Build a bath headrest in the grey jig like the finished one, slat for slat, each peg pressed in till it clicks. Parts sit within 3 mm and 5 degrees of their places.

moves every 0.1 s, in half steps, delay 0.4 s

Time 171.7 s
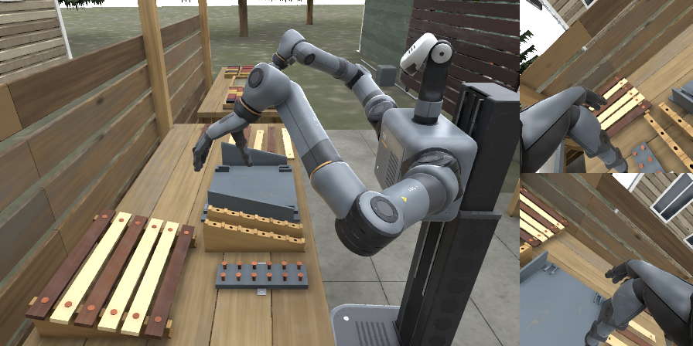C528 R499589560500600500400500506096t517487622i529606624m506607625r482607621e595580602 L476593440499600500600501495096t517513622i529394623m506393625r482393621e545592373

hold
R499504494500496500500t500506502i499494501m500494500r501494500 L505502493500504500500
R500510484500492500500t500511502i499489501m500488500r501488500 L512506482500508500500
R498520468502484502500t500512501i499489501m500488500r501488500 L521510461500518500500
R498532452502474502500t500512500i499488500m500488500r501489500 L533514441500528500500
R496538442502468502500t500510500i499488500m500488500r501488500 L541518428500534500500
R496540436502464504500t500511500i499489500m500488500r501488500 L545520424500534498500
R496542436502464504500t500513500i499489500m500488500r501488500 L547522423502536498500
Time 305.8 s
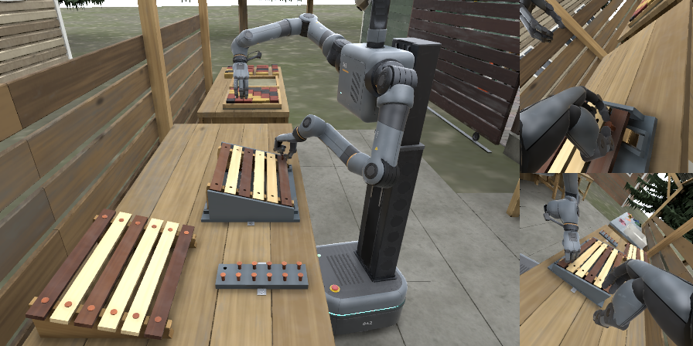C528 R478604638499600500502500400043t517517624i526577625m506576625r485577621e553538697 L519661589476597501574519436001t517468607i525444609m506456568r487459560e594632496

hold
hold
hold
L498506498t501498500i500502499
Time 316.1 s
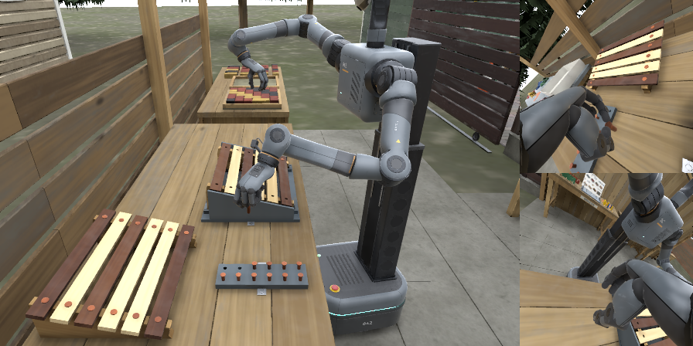C528 R493604671500600500587500451043t517517624i526577625m506576625r485577621e553539697 L490643470496600496570506571001t517468608i525445609m506456567r487459560e597619478

L516500593497536504500
L518500590496536502500
L516500591496536502500
L516500591497536504500
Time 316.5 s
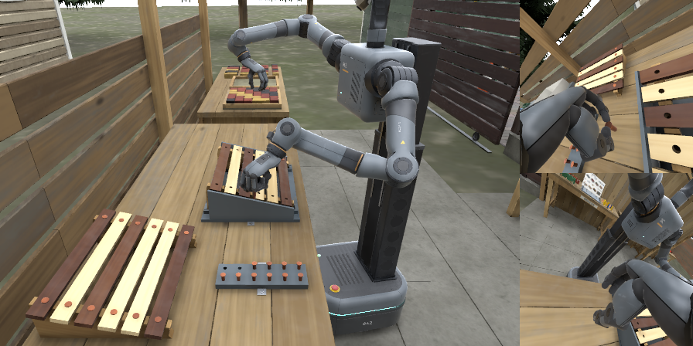C528 R493604671500600500587500451043t517517624i526577625m506576625r485577621e553539697 L493643491492600494586510549001t517468608i525445609m506456567r487459560e602620478

L516500593499536504500
L518500592498536502500
L516500593496536502500
L516500591497536504500e484500502
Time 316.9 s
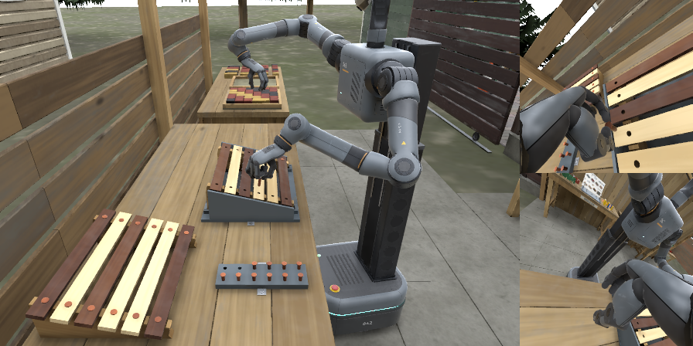C528 R493604671500600500587500451043t517517624i526577625m506576625r485577621e553539697 L497643511488599493596514524001t517468608i525445609m506456567r487459560e604621479

L516500591497536504500e482500502
L516502591496534502500e479504507
L516500593498536502500
L518500590496536502500
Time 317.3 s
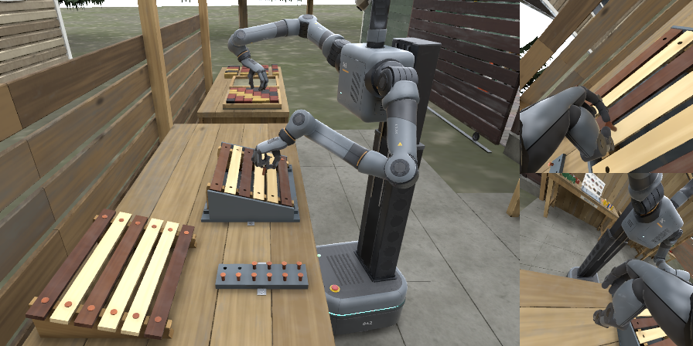C528 R493604671500600500587500451043t517517624i526577625m506576625r485577621e553540697 L500643531483598494599517496001t517468608i525445609m506456567r487459560e602622480

L518500590497536504500
L516500595499536504500
L516502595498532502500
L517506599498526502500
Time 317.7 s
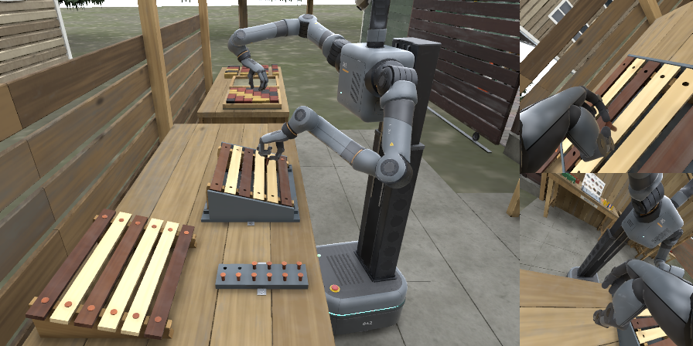C528 R493604671500600500587500451043t517517624i526577625m506576625r485577621e553539697 L504643551480598496594518470001t517468608i525445609m506456567r487459560e597623482

L517512601498522502500
L514518589498516500500
L509526571500510500500
L501532542e489508522
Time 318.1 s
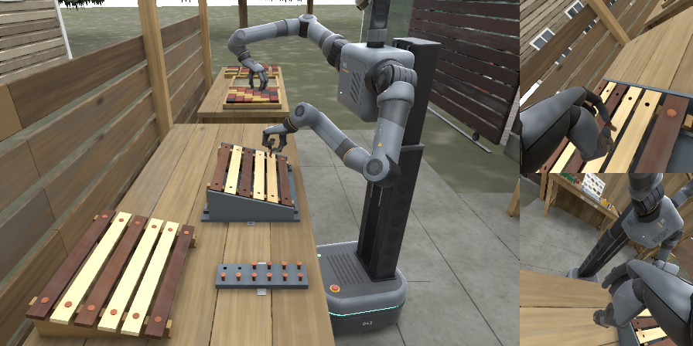C528 R493604671500600500587500451043t517517624i526577625m506576625r485577621e553539697 L508644576476597499582519446001t517468608i525445609m506456567r487459560e588626489

L496532515500502500500
L496520501
hold
L500500500
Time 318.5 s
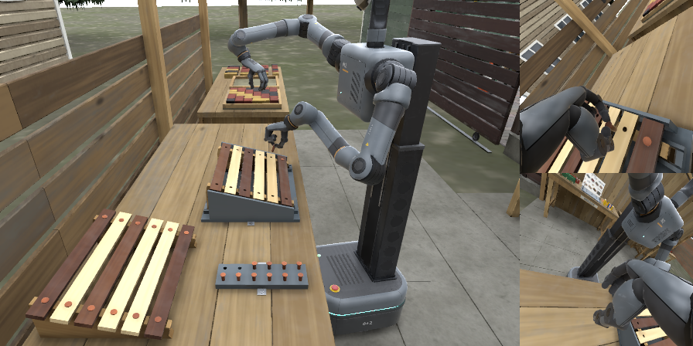C528 R493604671500600500587500451043t517517624i526577625m506576625r485577621e553539697 L509649588476597499578519441001t517468608i525445609m506456567r487459560e583629498

hold
hold
hold
L500506502502500498500
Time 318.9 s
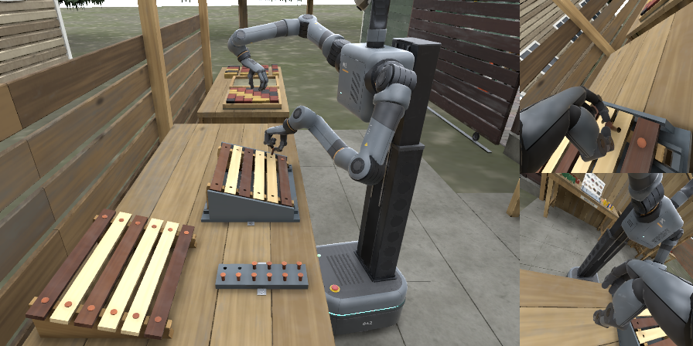C528 R493604671500600500587500451043t517517624i526577625m506576625r485577621e553539697 L509652588476597499578519441001t517468608i525445609m506456567r487459560e583629498

L501514504503500494500
L494516503
L490516501
L492516499500500502500
L496518499499500504500
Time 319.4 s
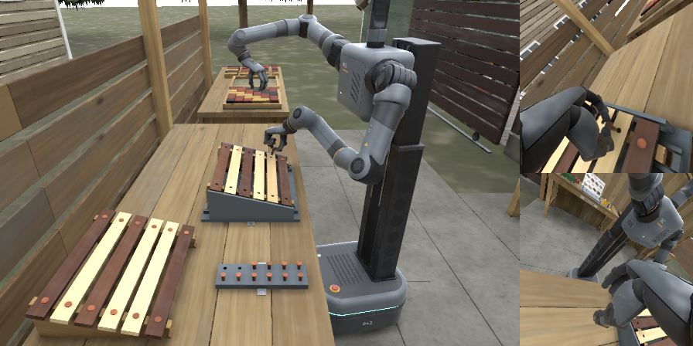C528 R493604671500600500587500451043t517517624i526577625m506576625r485577621e553539697 L509653589477597500578518441001t517468608i525445609m506456567r487459560e583630498

L496526499497500504500
L492524501
L492530499
L494528497
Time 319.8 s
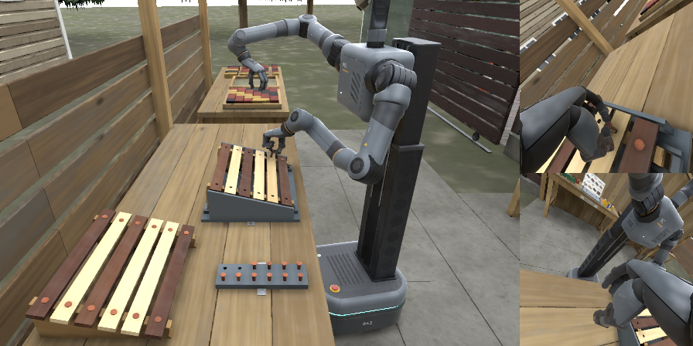C528 R493604671500600500587500451043t517517624i526577625m506576625r485577621e553539697 L507656589478598501579518441001t517468607i525445609m506456567r487459560e583630499

L494528497
hold
hold
hold
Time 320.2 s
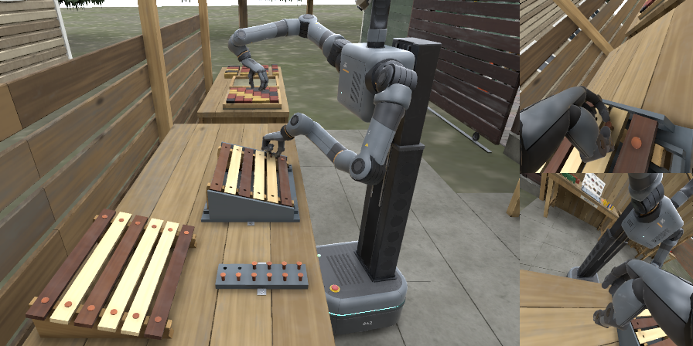C528 R493604671500600500587500451043t517517624i526577625m506576625r485577621e553539697 L506659589476597500578520440001t516468606i525445608m506456567r487459560e584630499

L498504500t501497500
L500500500t500499500i500501500
Lt500501500i500499500
Lt500502500
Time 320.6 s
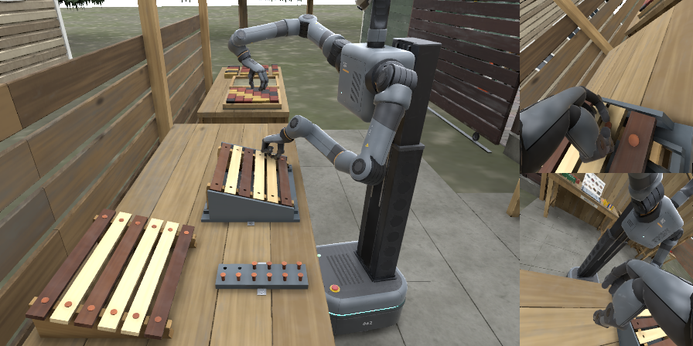C528 R493604671500600500587500451043t517517624i526577625m506576625r485577621e553539697 L506661589476597500578519440002t516469606i525445608m506456567r487459560e584631499

Lt500503500i500497500
L500498500t500503500i500496500
L504488498t500505500i501491500m500500501r500500501
L509480493t501503501i501489501m500500504r500501503
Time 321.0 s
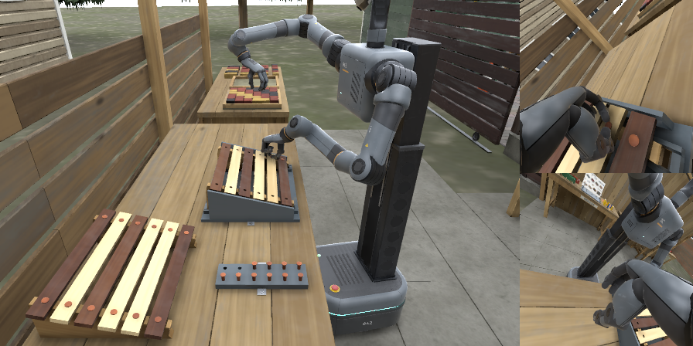C528 R493604671500600500587500451043t517517624i526577625m506576625r485577621e553539697 L506661589476597500578519440002t516469606i525445608m506456567r487459560e584631499

L513484488495498495500t501500501i501490500m500500506r500501505
L516498486490498487500t501498501i500497501m500500505
L509502491493498489500i500501500m500500504r500500503
L499504496
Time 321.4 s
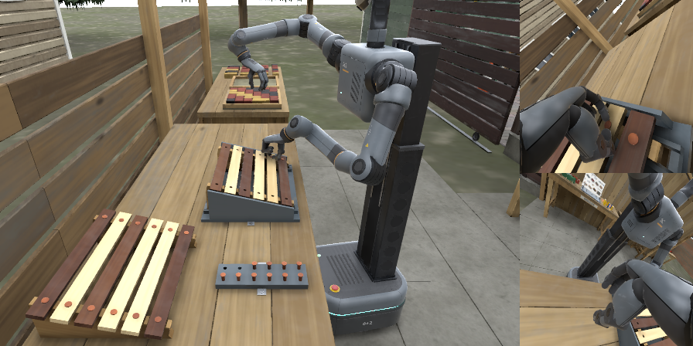C528 R493604671500600500587500451043t517517624i526577625m506576625r485577621e553539697 L507660588476597500578519440010t516474606i525439608m506456568r487459561e585630498

L498510498r500500501
L498514500
L496520501
L496528499
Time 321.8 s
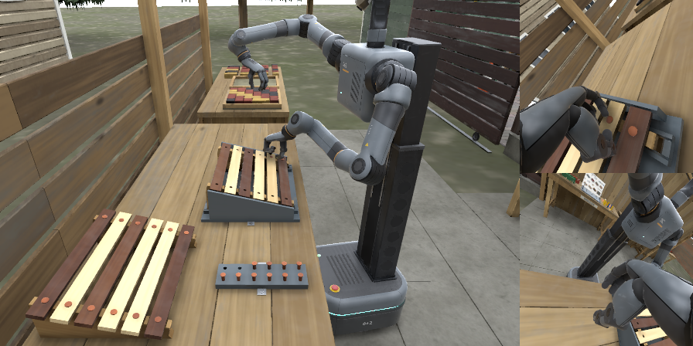C528 R493604671500600500587500451043t517517624i526577625m506576625r485577621e553539697 L509660586483598495580511441011t517473608i526434609m506456574r487460566e583630498

L498528496i500498503
L499524496i500497505
Li500496506
Li500495507
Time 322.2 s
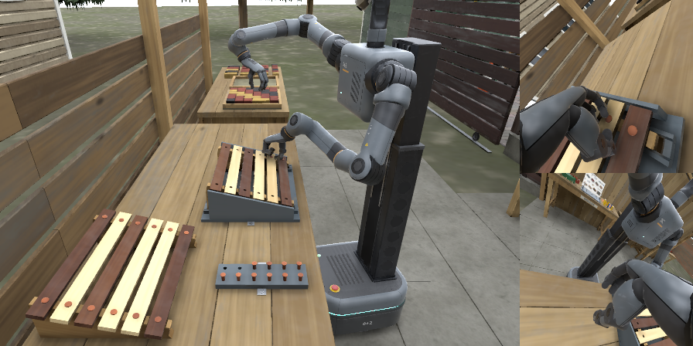C528 R493604671500600500587500451043t517517624i526577625m506576625r485577621e553539697 L508661586482598496580512441009t517472608i526437606m506456575r487460566e583630499

L501520494i500494508
L505508493i500493508
L506490487i500492508
L504466465496496497500i500493506
L498444440498494498500i500495503e503478457
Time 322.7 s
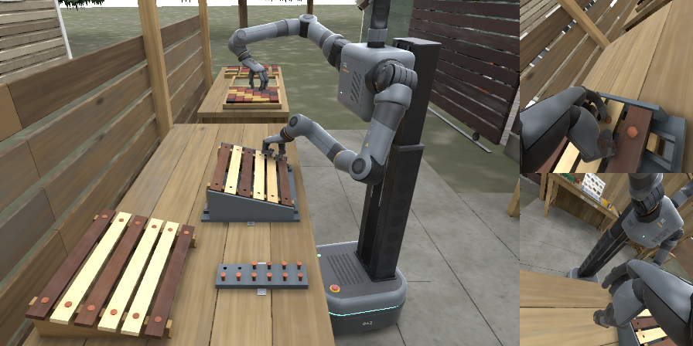C528 R493604671500600500587500451043t517517624i526577625m506576625r485577621e553539697 L508662587481598496580513441008t517472608i525438605m506456575r487460566e584630499

L496438420500492500500i500502498e511470444
L494448408502488500500i500504496
L493464402502482498500i500504496
L491478398501476496500
